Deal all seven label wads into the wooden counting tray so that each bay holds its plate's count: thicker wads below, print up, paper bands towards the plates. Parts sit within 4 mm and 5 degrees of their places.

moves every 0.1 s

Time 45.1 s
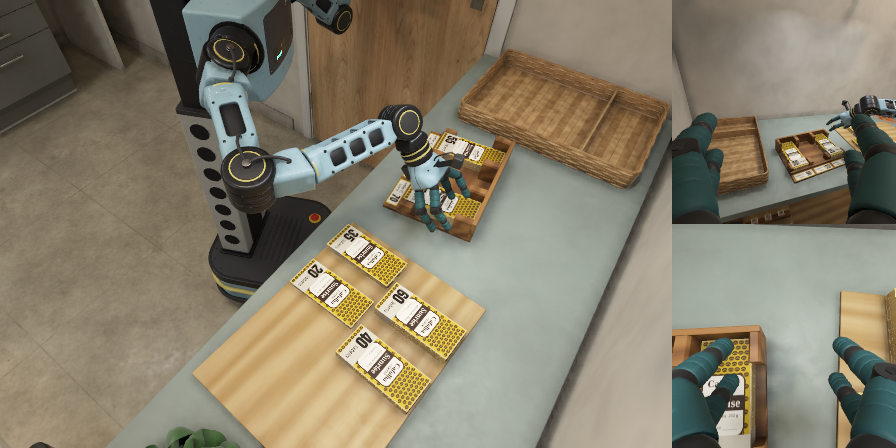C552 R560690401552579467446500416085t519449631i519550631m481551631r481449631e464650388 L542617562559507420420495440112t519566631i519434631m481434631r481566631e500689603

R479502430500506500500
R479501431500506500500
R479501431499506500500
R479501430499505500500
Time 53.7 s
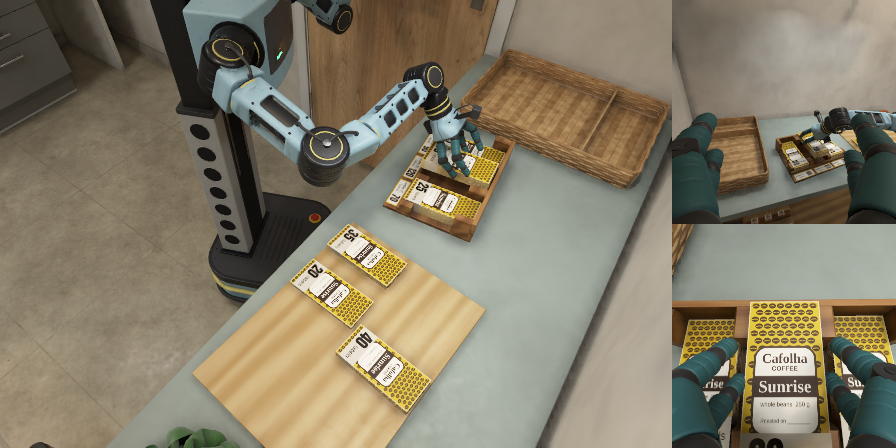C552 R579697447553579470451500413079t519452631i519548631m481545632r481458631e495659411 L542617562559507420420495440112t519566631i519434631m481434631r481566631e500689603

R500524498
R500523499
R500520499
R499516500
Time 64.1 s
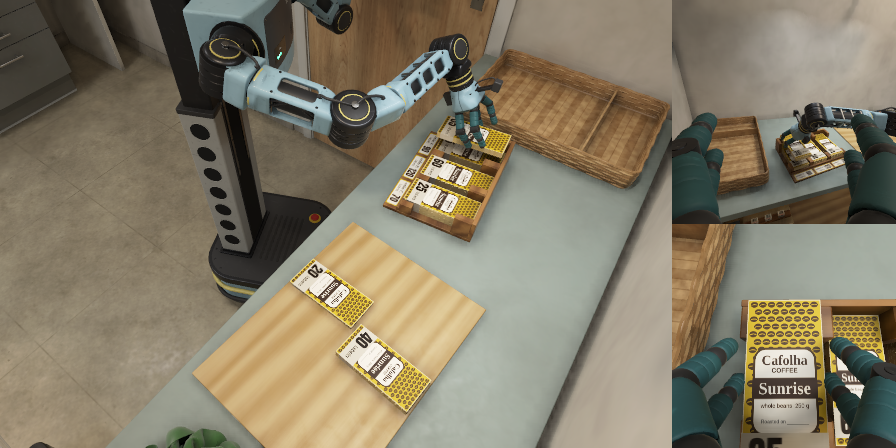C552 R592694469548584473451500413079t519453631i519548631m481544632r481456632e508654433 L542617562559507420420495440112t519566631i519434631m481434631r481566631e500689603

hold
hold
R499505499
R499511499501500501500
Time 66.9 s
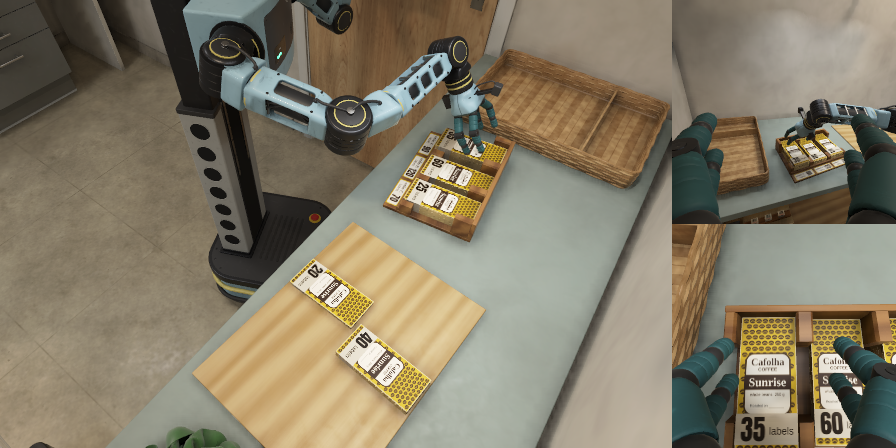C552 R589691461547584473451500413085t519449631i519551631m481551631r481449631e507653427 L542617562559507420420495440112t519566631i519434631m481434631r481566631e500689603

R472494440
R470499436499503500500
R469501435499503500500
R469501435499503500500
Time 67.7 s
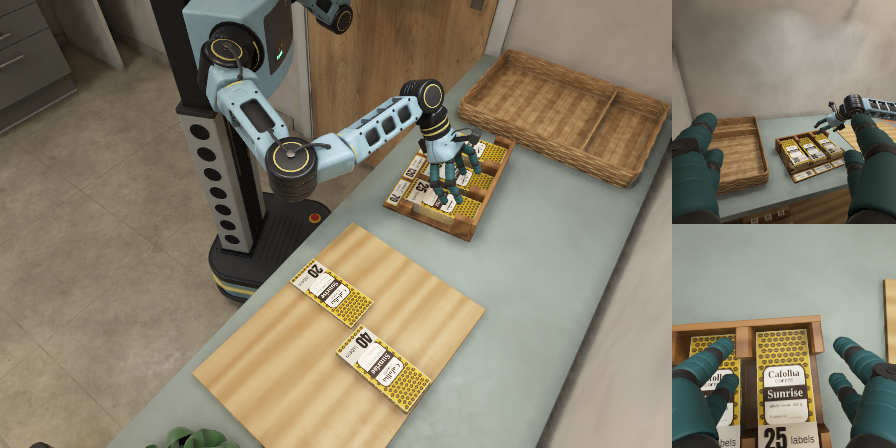C552 R569691420547583469445500416085t519449631i519551631m481551631r481449631e482653397 L542617562559507420420495440112t519566631i519434631m481434631r481566631e500689603

R469501436499503499500
R469501437499503499500
R470500437499503499500
R470500437499504499500
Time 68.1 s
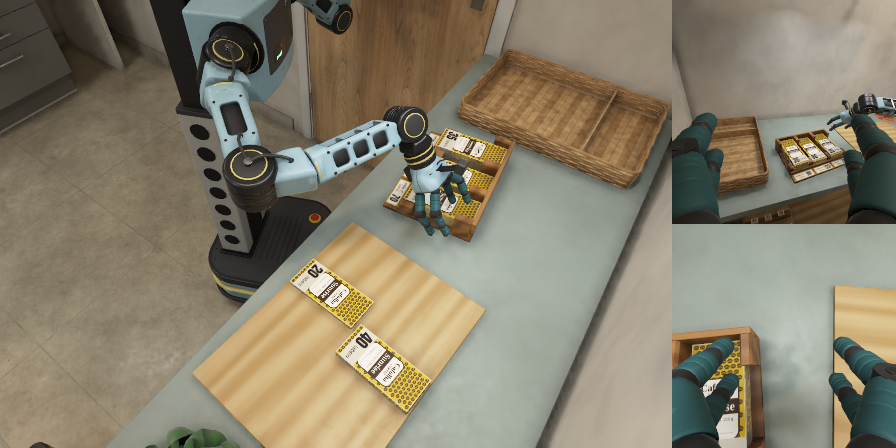C552 R560691399548582467442500418085t519449631i519551631m481551631r481449631e465649388 L542617562559507420420495440112t519566631i519434631m481434631r481566631e500689603

R470500437
R469500437499504499500
R469500437
R469500437499504499500
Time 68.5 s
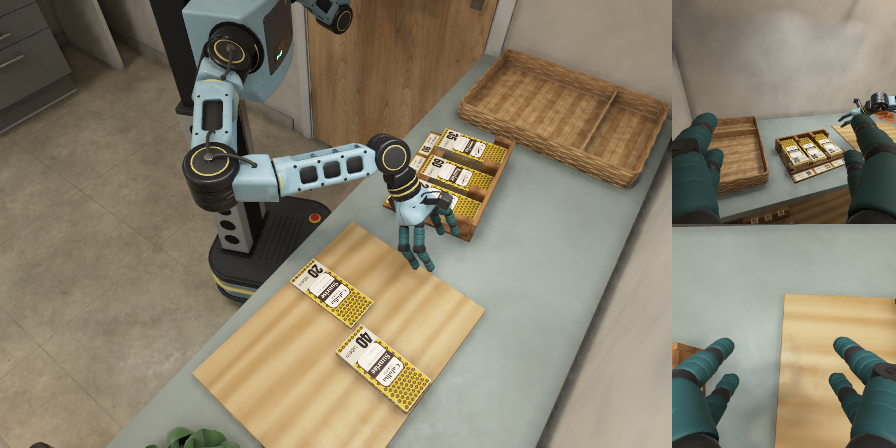C552 R550691378547581465440501420086t519449631i519551631m481551631r481449631e450645385 L542617562559507420420495440112t519566631i519434631m481434631r481566631e500689603

R470500437
R470500438499503499500
R470500438499503499500
R469500438498503499500
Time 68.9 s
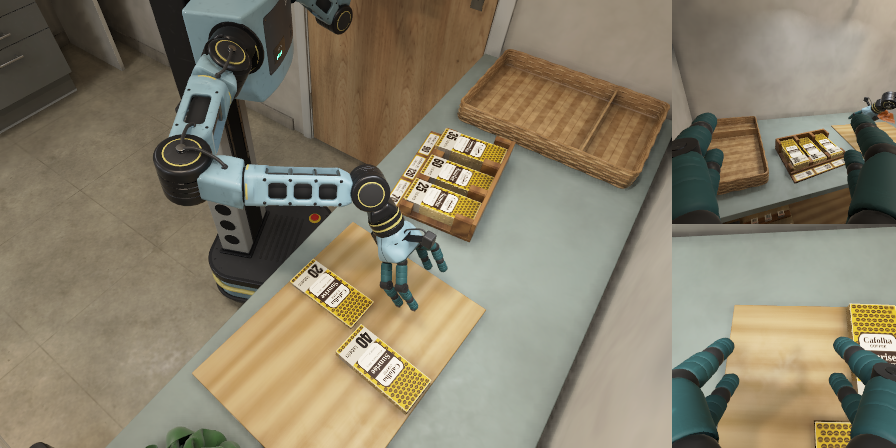C552 R540692357547580463437501422086t519449631i519551631m481551631r481449631e439640384 L542617562559507420420495440112t519566631i519434631m481434631r481566631e500689603

R469500437498503499500
R470500438499503499500
R471503439499503499500
R472507443
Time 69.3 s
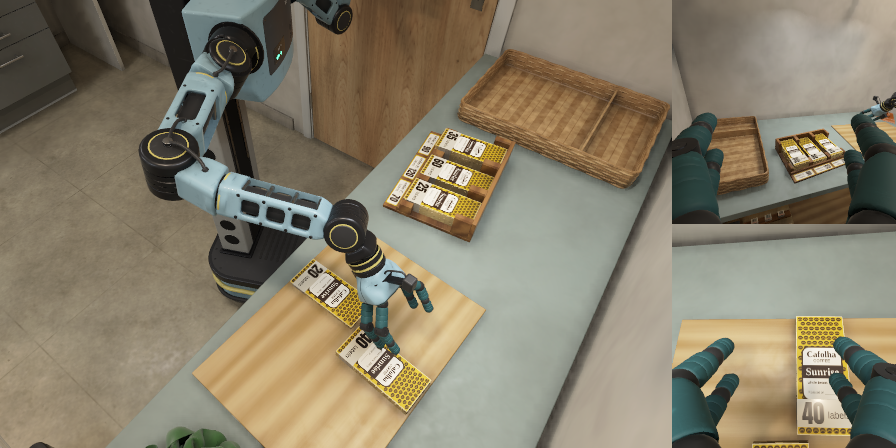C552 R530693337546579461435501424086t519449631i519551631m481551631r481449631e434637385 L542617562559507420420495440112t519566631i519434631m481434631r481566631e500689603

R477514455499502500500
R483518469499502500500
R491515484
R495509493
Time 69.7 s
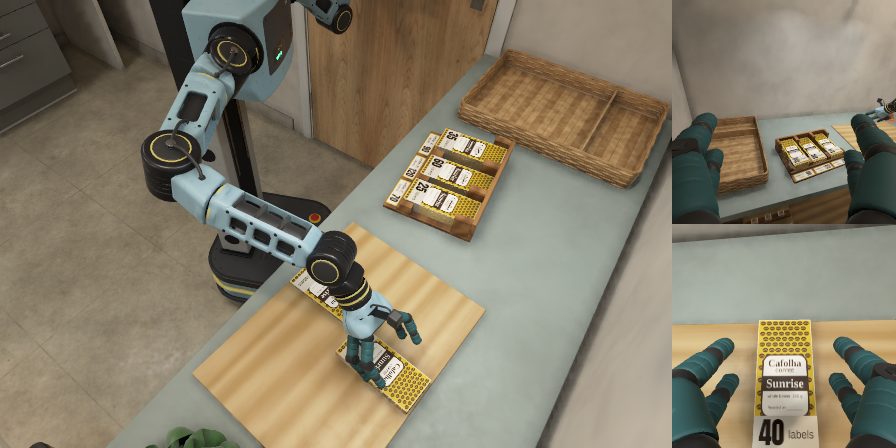C552 R525698326546579460433500425086t519449631i519551631m481551631r481449631e434638385 L542617562559507420420495440112t519566631i519434631m481434631r481566631e500689603

hold
hold
hold
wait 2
R500499502
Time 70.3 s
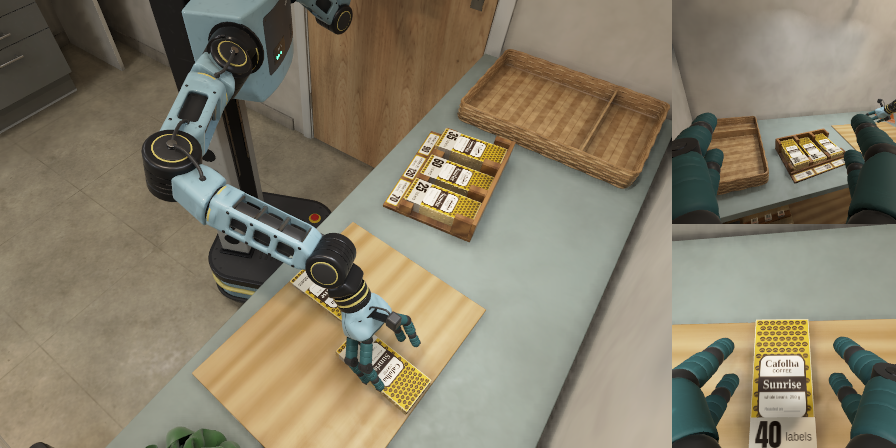C552 R525698326546579459433500426086t519449631i519551631m481551631r481449631e434638385 L542617562559507420420495440112t519566631i519434631m481434631r481566631e500689603

R501498503
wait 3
R499499501
hold
R499500501
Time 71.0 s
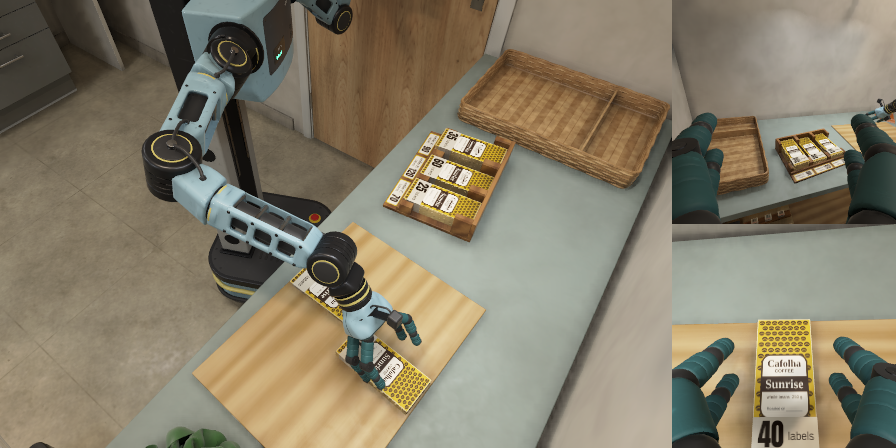C552 R525698327546579459433500426086t519449631i519551631m481551631r481449631e435638385 L542617562559507420420495440112t519566631i519434631m481434631r481566631e500689603

R499505501
R499512501
R499521501
R499527501
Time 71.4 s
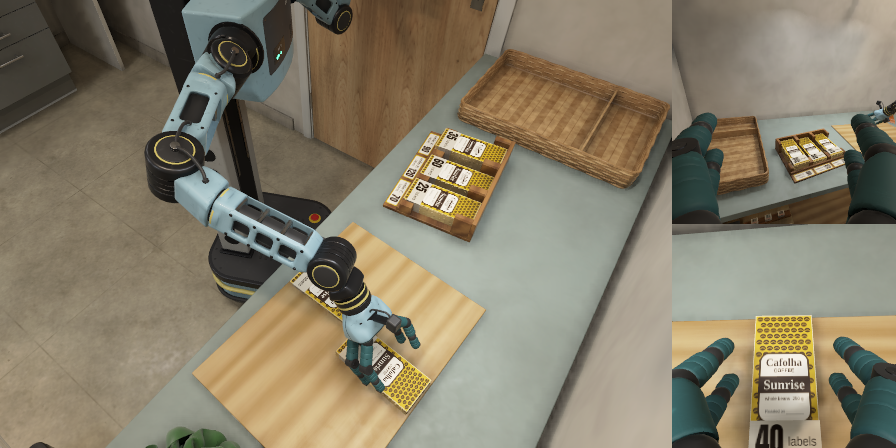C552 R525703327546579459433500426086t519449631i519551631m481551631r481449631e435639385 L542617562559507420420495440112t519566631i519434631m481434631r481566631e500689603

R499527501
R499522500
R499514501
hold
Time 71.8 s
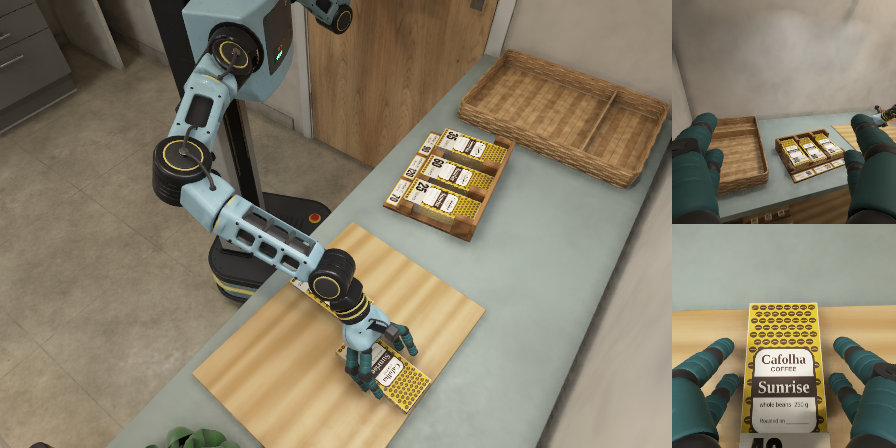C552 R525710327546579459433500426086t519449631i519551631m481551631r481449631e437641385 L542617562559507420420495440112t519566631i519434631m481434631r481566631e500689603

R499502501
hold
hold
hold
Rt500504500i500496500m500488501r500512501
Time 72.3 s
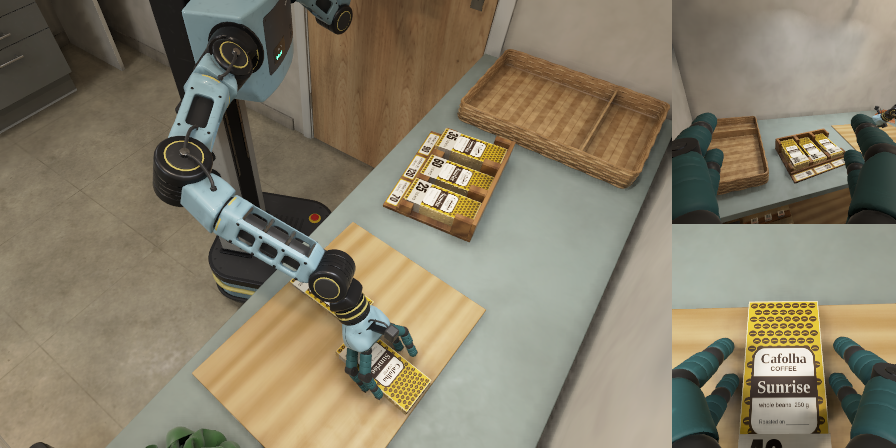C552 R525710327546579459433500426086t519449631i519551631m481551631r481449631e437641385 L542617562559507420420495440112t519566631i519434631m481434631r481566631e500689603

hold
Rm500489500r500511500
Rm500491500r500509500
Rm500489500r500511500
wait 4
R499486501
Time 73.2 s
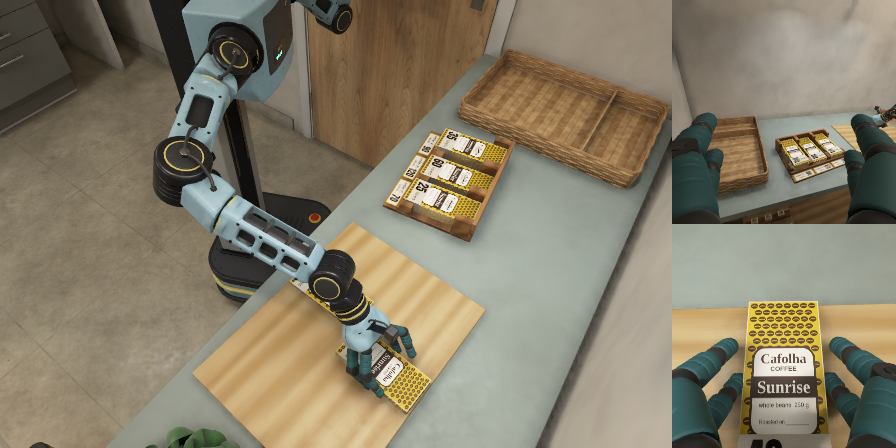C552 R525710326546579459433500426078t519453631i519547631m481544632r481456632e437641385 L542617562559507420420495440112t519566631i519434631m481434631r481566631e500689603

R500472502
R501455505500499499500
R504446512
R510450526500498500500
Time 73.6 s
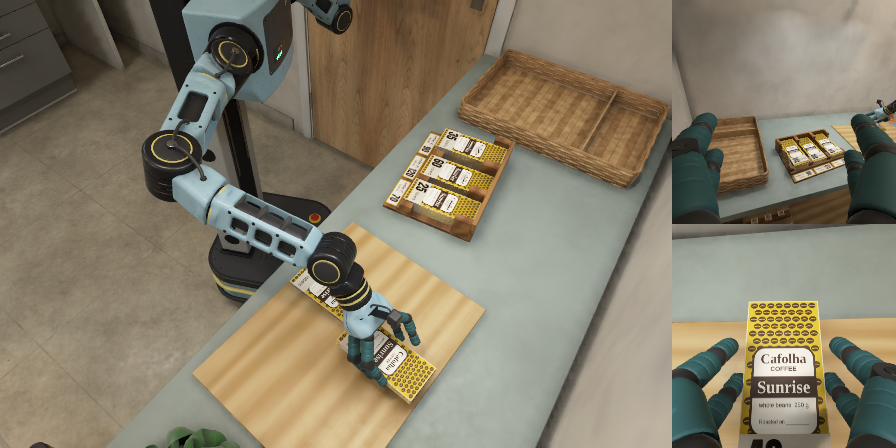C552 R526697328546579459434500425078t519453631i519547631m481544632r481456632e434638385 L542617562559507420420495440112t519566631i519434631m481434631r481566631e500689603

R517460542500497500500
R523476555500497500500
R526488562500497500500
R527495565500497500500
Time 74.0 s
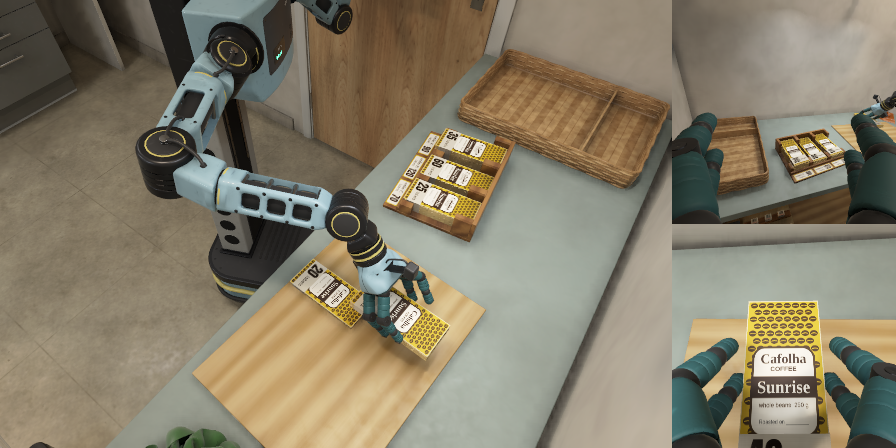C552 R534689345547579461436500423078t519453631i519547631m481544632r481456632e433636385 L542617562559507420420495440112t519566631i519434631m481434631r481566631e500689603

R528498566500497500500
R528499566500496500500
R527499566500496500500
R527499565500496500500e528514498
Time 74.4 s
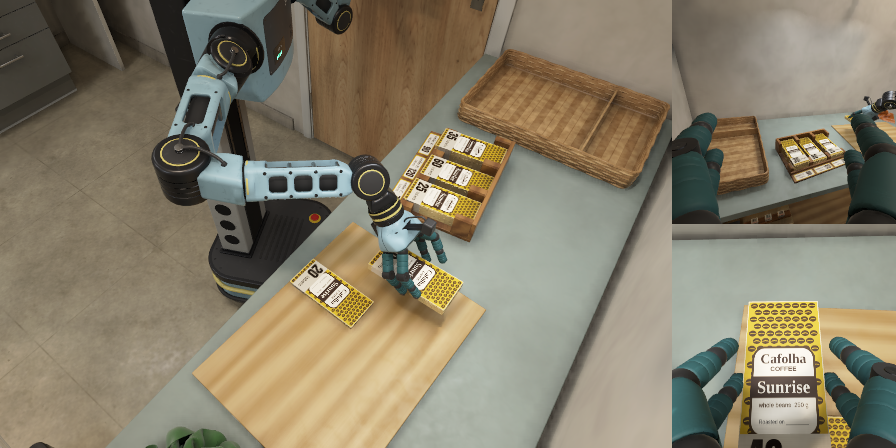C552 R543689367548579462439499421078t519453631i519547631m481544632r481456632e439640384 L542617562559507420420495440112t519566631i519434631m481434631r481566631e500689603

R527499565501496500500e532514500
R527499565501496500500e537515502
R527498565501496500500e540516504
R527498565500496499500e543517507
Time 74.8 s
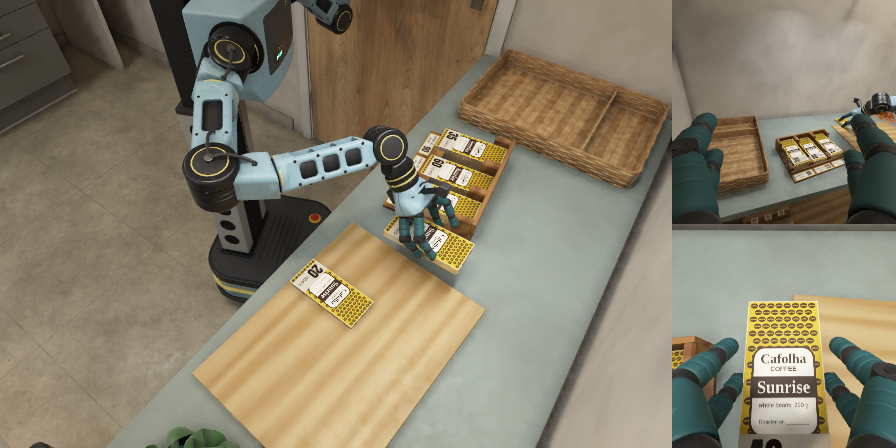C552 R552689388550579465442500418078t519453631i519547631m481544632r481456632e450645385 L542617562560507420420495440112t519566631i519434631m481434631r481566631e500689603

R527498565500496499500e545517510
R527499565500496499500e548516514
R527499565501496500500
R526499565
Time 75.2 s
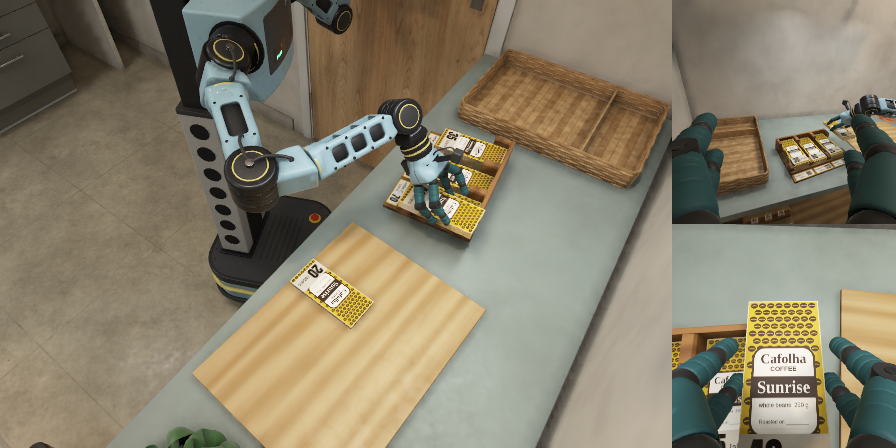C552 R562689409552579467446500416078t519453631i519547631m481544632r481456632e465650388 L542617562559507420420495440112t519566631i519434631m481434631r481566631e500689603

R526499565500497500500
R526499565500497499500
R526499565500496499500
R526501563
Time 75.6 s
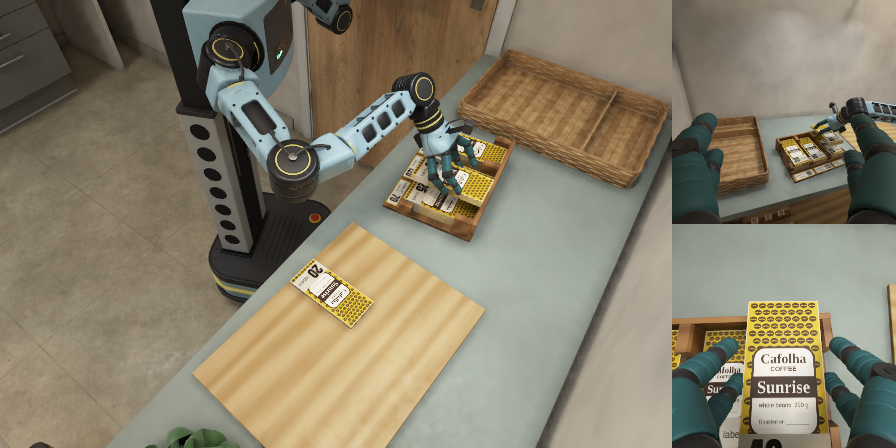C552 R571689430553579469449500414078t519453631i519547631m481544632r481456632e482655398 L542617562560507420420495440112t519566631i519434631m481434631r481566631e500689603

R525502560500497500500
R520508550
R514511537500498500500
R507510521
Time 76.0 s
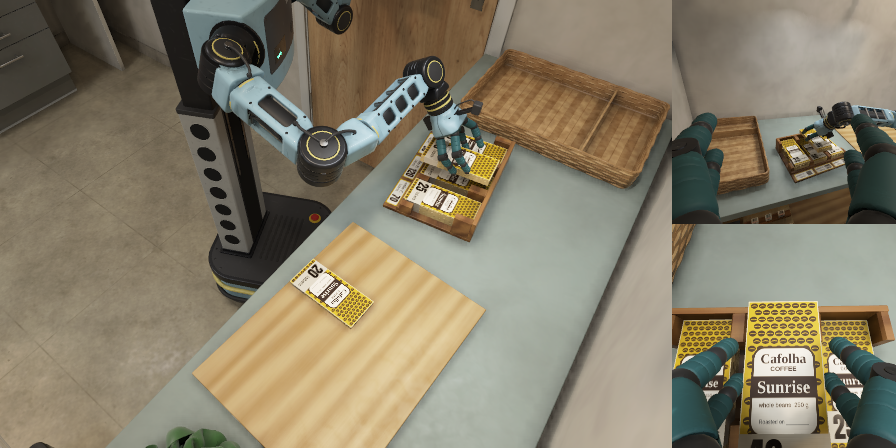C552 R578692446553579469450499413078t519453631i519547631m481544632r481456632e494657409 L542617562560507420420495440112t519566631i519434631m481434631r481566631e500689603

hold
R500501503501499499500
hold
hold
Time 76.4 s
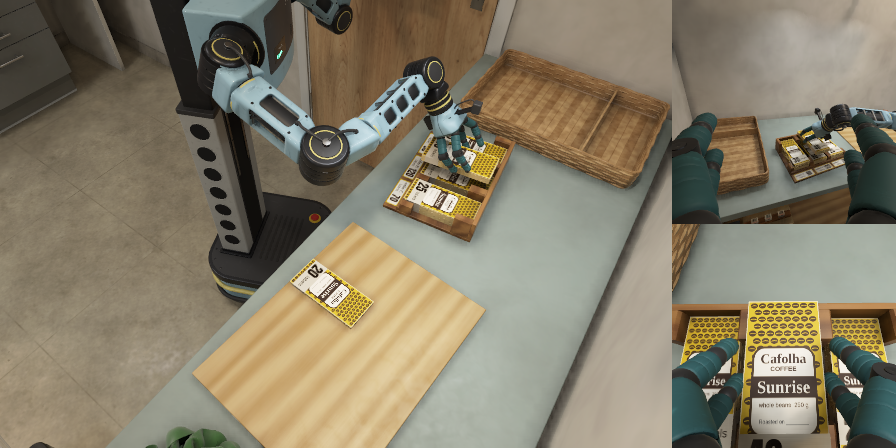C552 R579693448554579470451500413078t519453631i519547631m481544632r481456632e495658411 L542617562559507420420495440112t519566631i519434631m481434631r481566631e500689603

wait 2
R498499499
R498500498
R498500498
hold
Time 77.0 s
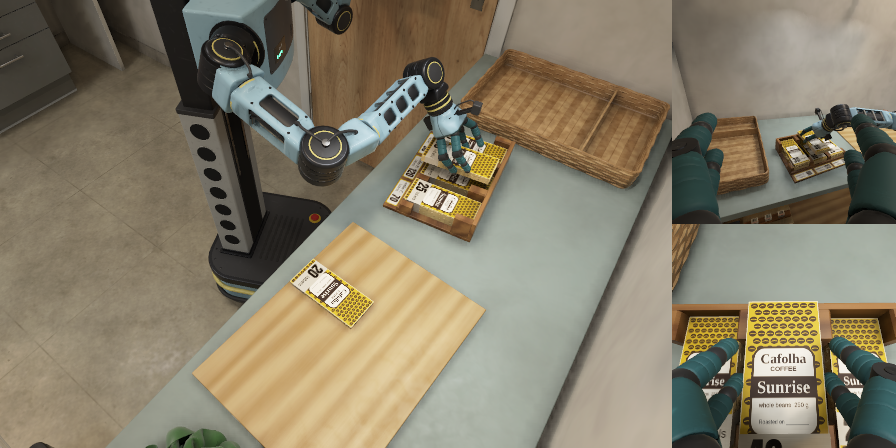C552 R579693448554579470451500413078t519453631i519547631m481544632r481456632e495658410 L542617562559507420420495440112t519566631i519434631m481434631r481566631e500689603

R498499499
hold
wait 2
R499504500500501500500
R499510500
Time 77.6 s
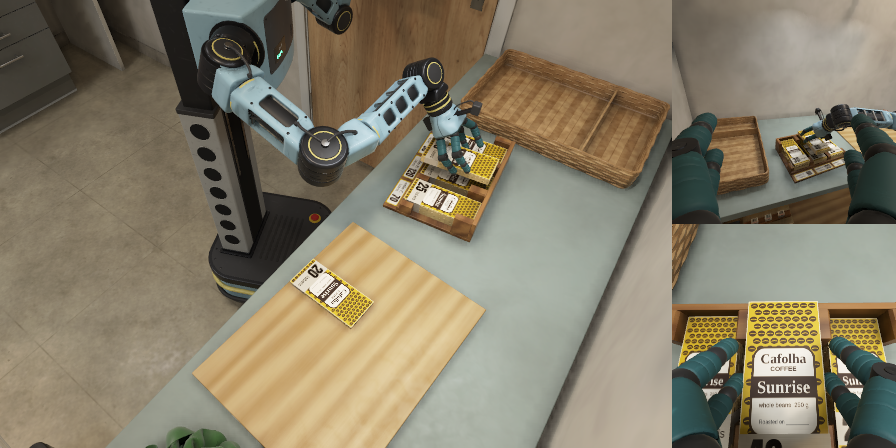C552 R578693447554579470451500413078t519453631i519547631m481544632r481456632e495658410 L542617562559507420420495440112t519566631i519434631m481434631r481566631e500689603

R500518500
R500522499
R501523498
R500519498
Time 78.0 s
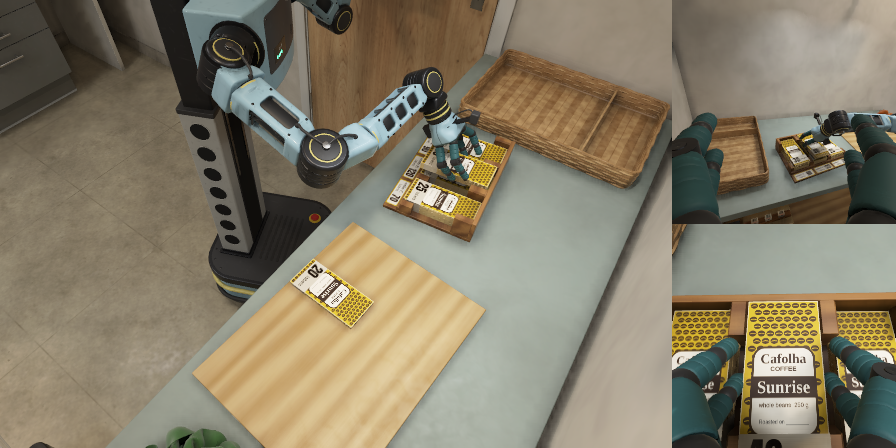C552 R579700447553579470450500413078t519453631i519547631m481544632r481456632e494660411 L542617562559507420420495440112t519566631i519434631m481434631r481566631e500689603

R500513499
R499506499500500500500
hold
hold
Rt500497500i500503500m500507500r500493500
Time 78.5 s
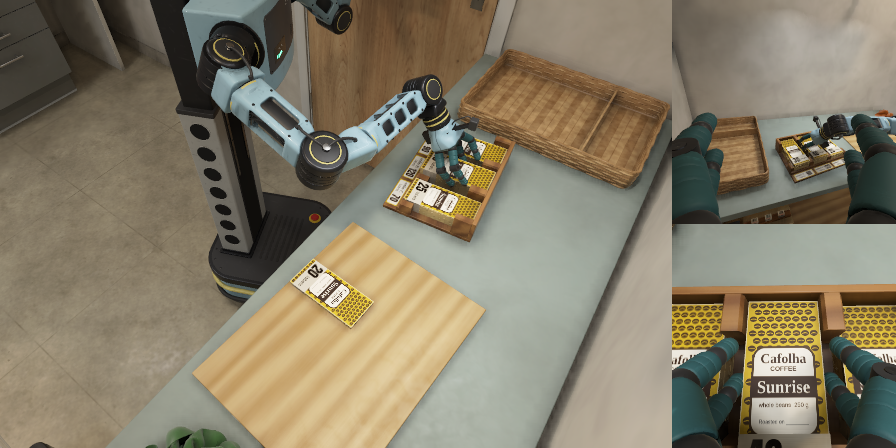C552 R579704447553579470450500413078t519453631i519547631m481544632r481456632e494661411 L542617562559507420420495440112t519566631i519434631m481434631r481566631e500689603

Rm500510500r500490500
Rm500511499r500489499
Rm500506499r500494499
Rm500500499r500500499
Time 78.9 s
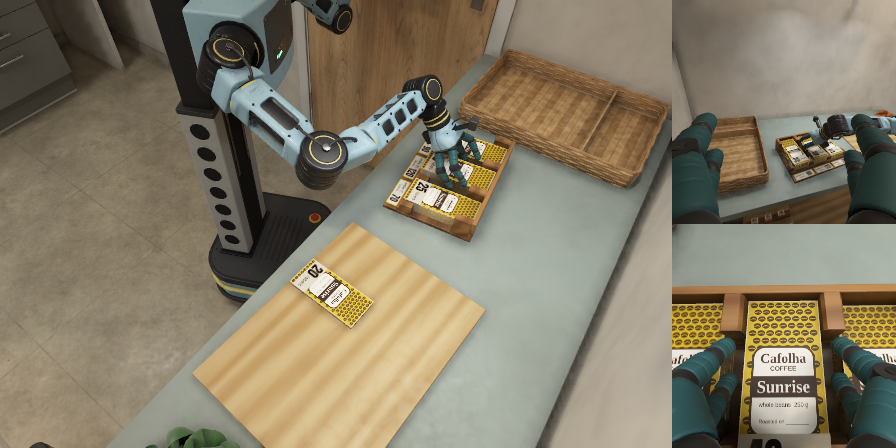C552 R579704447553579470451500413083t519450631i519550632m481553631r481446631e494661411 L542617562559507420420495440112t519566631i519434631m481434631r481566631e500689603

Rm500497500r500503500
hold
Rm500498500r500502500
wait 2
R499487500t500499500i500501500m500501500r500499500
R498474499m500501500r500499500
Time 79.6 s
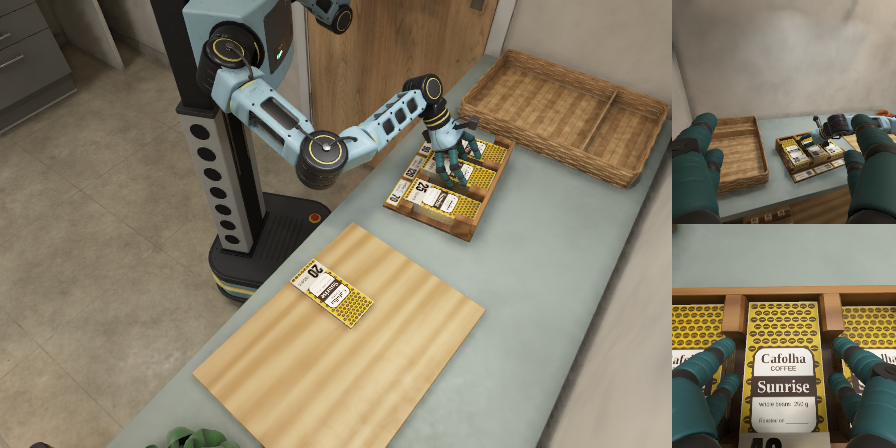C552 R579702447553579470451500413084t519450631i519550632m481551631r481449631e494661411 L542617562559507420420495440112t519566631i519434631m481434631r481566631e500689603

R491463492501501502500
R482461482502501505500
R469471469504502507500
R459485459505502508500
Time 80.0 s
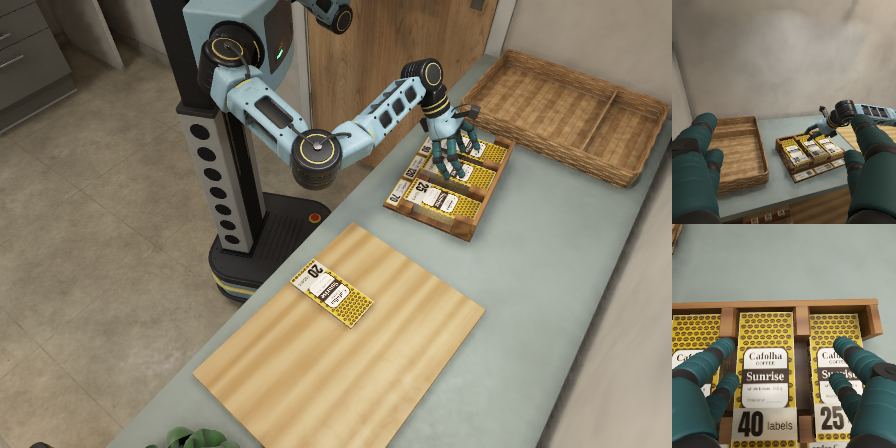C552 R573691441549582472449500414085t519449631i519551632m481551631r481449631e492656406 L542617562559507420420495440112t519566631i519434631m481434631r481566631e500689603

R453496453505503509500
R450501450505503510500
R449503450506504511500
R449503450506504511500
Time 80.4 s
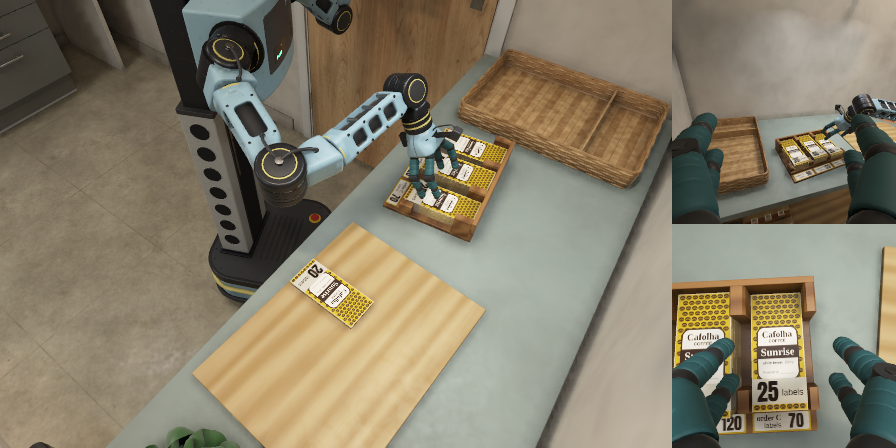C552 R559691427541588475447500415085t519449631i519551632m481551631r481449631e477654394 L542617562559507420420495440112t519566631i519434631m481434631r481566631e500689603

R449503450507504511500
R449503450507504512500
R449503450507504512500
R449502450507504512500
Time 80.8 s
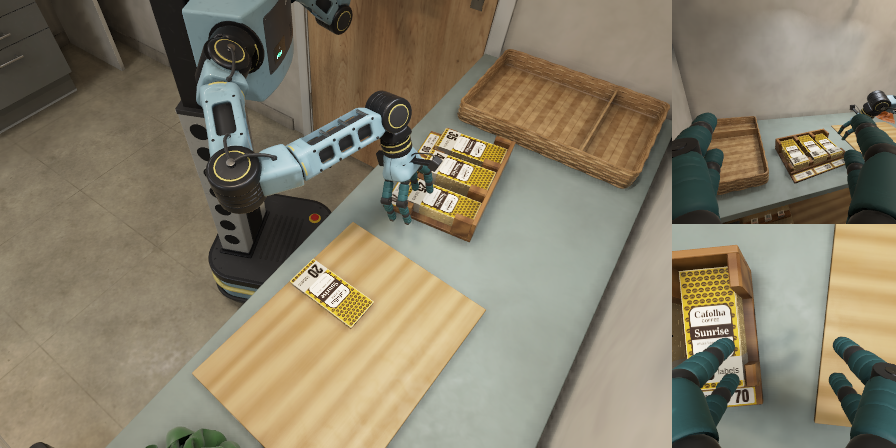C552 R540692409528594481443500418085t519449631i519551632m481551631r481449631e459649386 L542617562559507420420495440112t519566631i519434631m481434631r481566631e500689603

R450502450507503511500
R449502450507503511500
R449503450507504511500
R450503450507504511500
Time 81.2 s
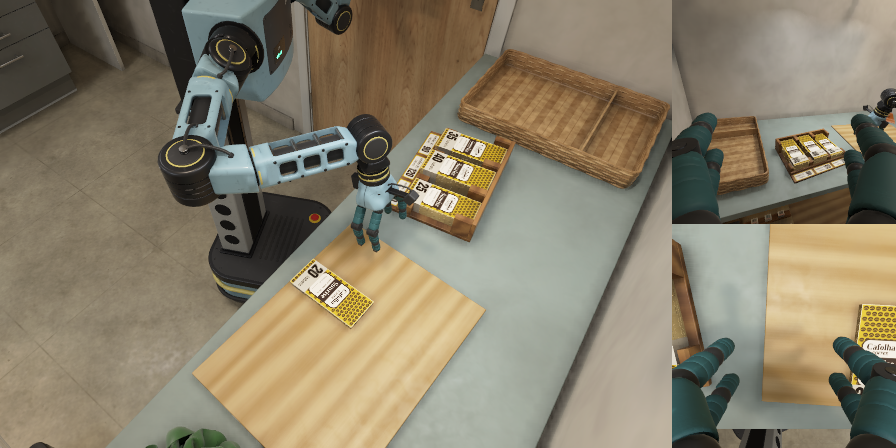C552 R524693393516598488440500420085t519449631i519551632m481551631r481449631e442641384 L542617562559507420420495440112t519566631i519434631m481434631r481566631e500689603

R450503451507504510500
R450503451507503509500
R451505453506503508500
R454509456506503508500e477489506
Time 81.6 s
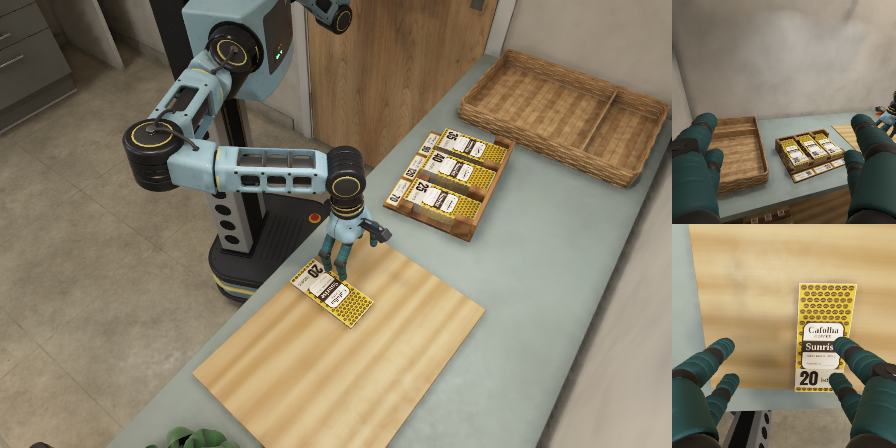C552 R507695377506600496437501422085t519449631i519551632m481551631r481449631e429633386 L542617562559507420420495440112t519566631i519434631m481434631r481566631e500689603

R464516465504502507500
R474520475503502505500
R486516487502501503500
R493509495
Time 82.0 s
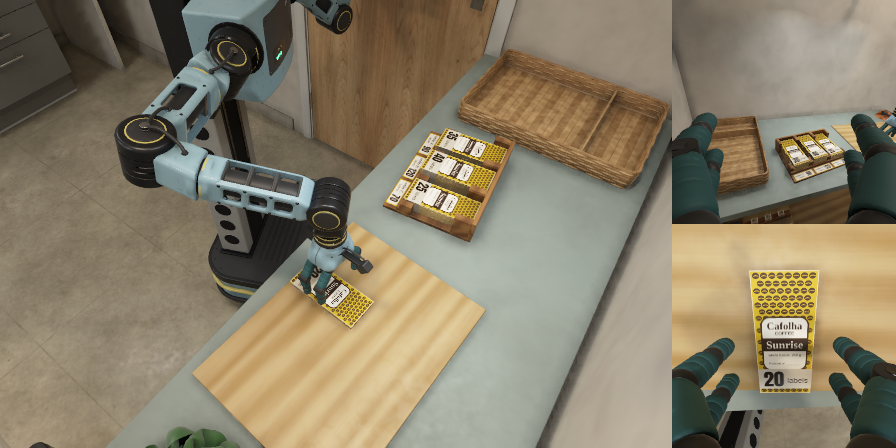C552 R499701369500600500436500423085t519449631i519551632m481551631r481449631e426632387 L542617562559507420420495440112t519566631i519434631m481434631r481566631e500689603

hold
hold
hold
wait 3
R500499502
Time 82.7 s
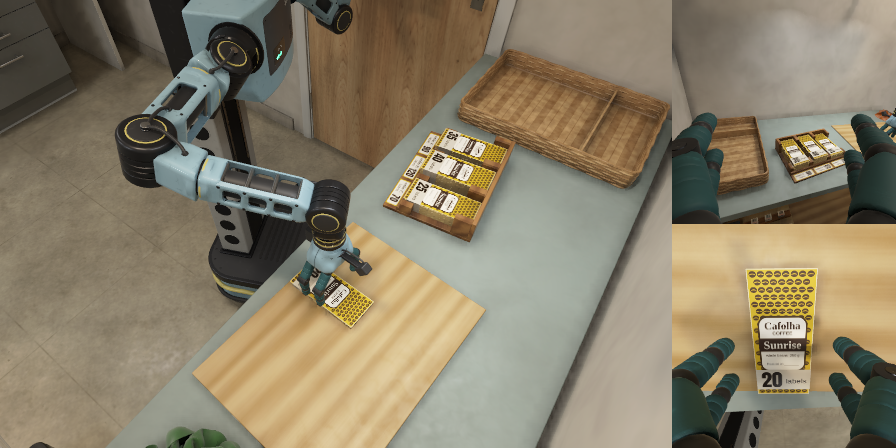C552 R499701369500600500436500423085t519449631i519551632m481551631r481449631e426632387 L542617562559507420420495440112t519566631i519434631m481434631r481566631e500689603

hold
hold
hold
hold
R500507501
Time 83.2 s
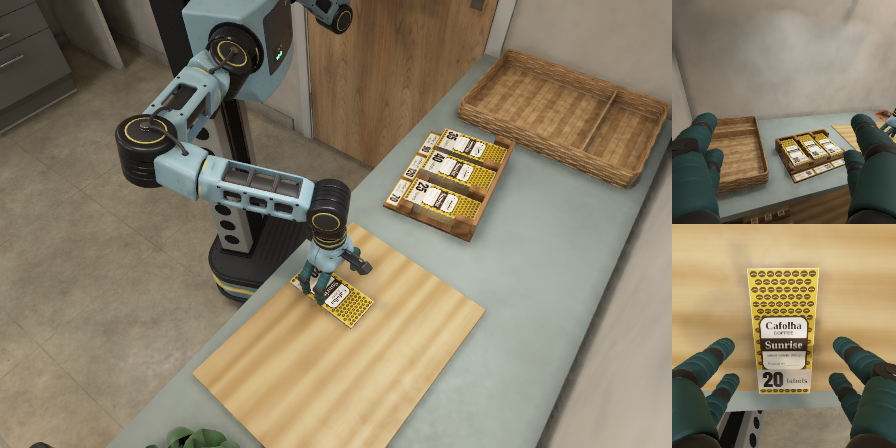C552 R499701369500600500436500423085t519449631i519551632m481551631r481449631e426632387 L542617562559507420420495440112t519566631i519434631m481434631r481566631e500689603

R500515501
R500525501
R500529501
R499529501
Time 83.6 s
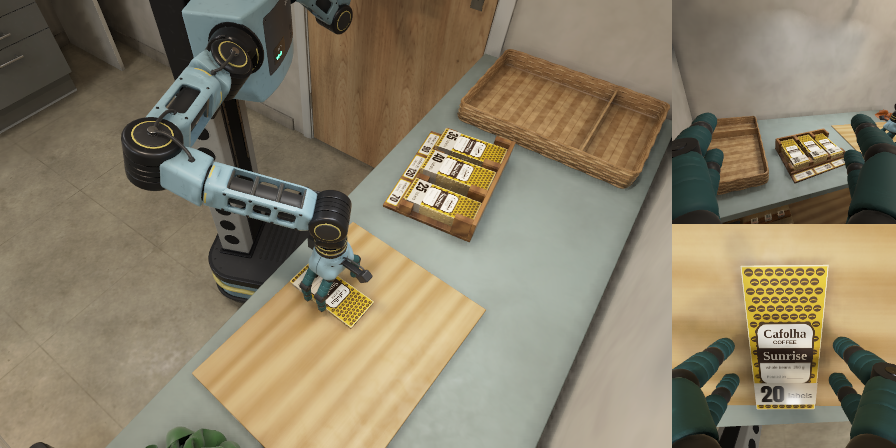C552 R499709369500600501436500423085t519449631i519551632m481551631r481449631e428633386 L542617562559507420420495440112t519566631i519434631m481434631r481566631e500689603

R499524500
R499516501
hold
hold
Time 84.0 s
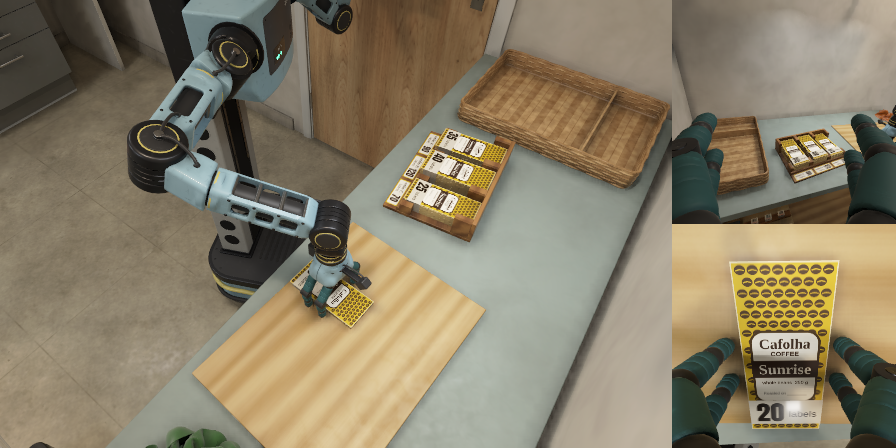C552 R499714369500600500436500423085t519449631i519551631m481551631r481449631e429634386 L542617562559507420420495440112t519566631i519434631m481434631r481566631e500689603

hold
hold
Rt500510500i500489500m500489500r500510500
Ri500485501m500485501r500515501
Rt500521499i500468498m500468498r500532498
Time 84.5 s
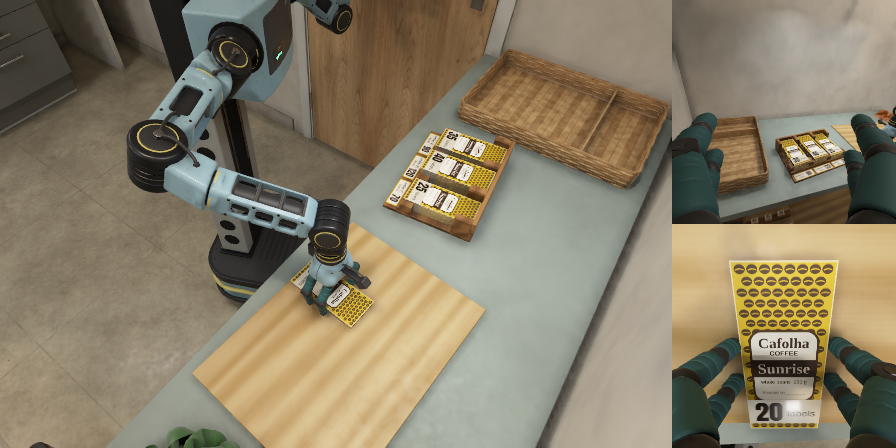C552 R499714369500600500436500423072t519456631i519545632m481544632r481456632e429634386 L542617562559507420420495440112t519566631i519434631m481434631r481566631e500689603

R499501500t500529495i500456490m500456490r500544490
Rt500525496i500461491m500461491r500539491
Rt500522497i500464493m500464493r500535493
Rt500519498i500468494m500468494r500531494
Rt500517499i500471496m500471496r500528496
Rt500516499i500474496m500473496r500526496
Rt500515499i500475497m500475497r500524497
R499499500t500514499i500476497m500476497r500523497
R499489500i500477497
R500474500
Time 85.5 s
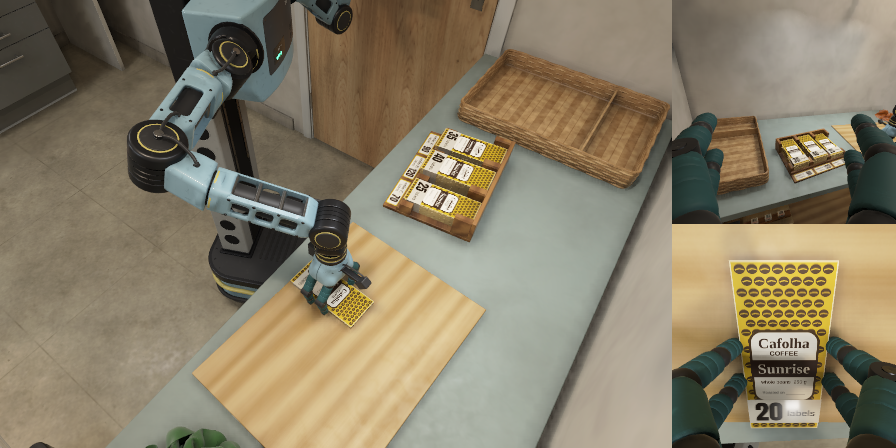C552 R499713369500600500436500423070t519457631i519544632m481543632r481457631e429634386 L542617562559507420420495440112t519566631i519434631m481434631r481566631e500689603

R502456503500499500500
R507445509
R518449521500498500500m500477497r500522497
R530460534500497500500
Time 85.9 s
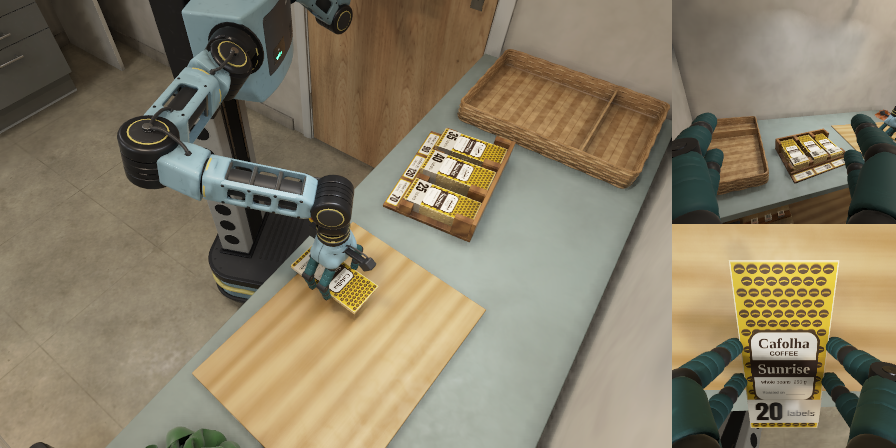C552 R501698372500600500436500423070t519457631i519544631m481543632r481457631e427632387 L542617562559507420420495440112t519566631i519434631m481434631r481566631e500689603

R540477544500497500500i500478498r500522498
R546488549500497500500
R548496551500497500500
R549498552500497500500e555527499
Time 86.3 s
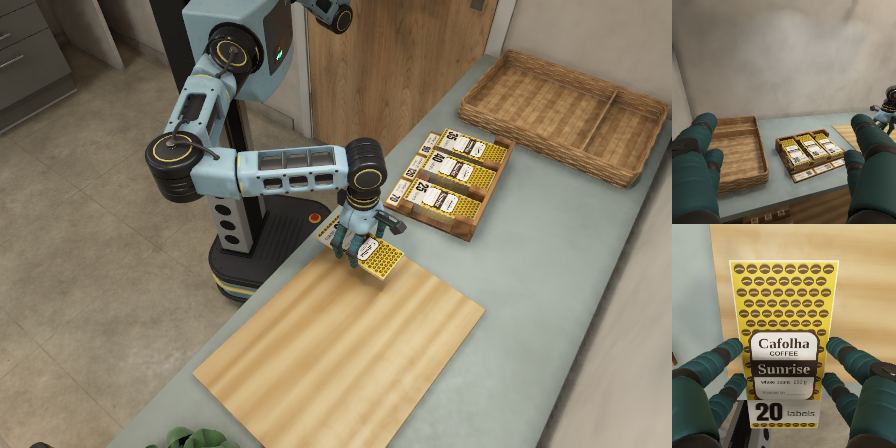C552 R516693386500600500439500421070t519457631i519544631m481543631r481457631e439640384 L542617562559507420420495440112t519566631i519434631m481434631r481566631e500689603

R548499553500497500500e556523503
R549499553500497499500t500513500m500478498r500521498e558521508
R548498553500496499500
R548499552500496499500
